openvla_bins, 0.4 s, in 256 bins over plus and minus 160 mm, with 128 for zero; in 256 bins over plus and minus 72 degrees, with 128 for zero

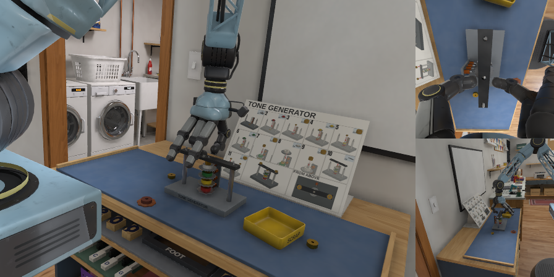R 3 44 865, -9 96 26, -59 16 -79, 29, tips 0 -27 158, 30 123 158, 0 25 160, -30 123 158. Camera 411, 9 -96 -26

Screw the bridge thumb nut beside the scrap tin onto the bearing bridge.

150 98 105 124 154 136 46 128 128 128 128 128 128 128 128 128 128 128 128
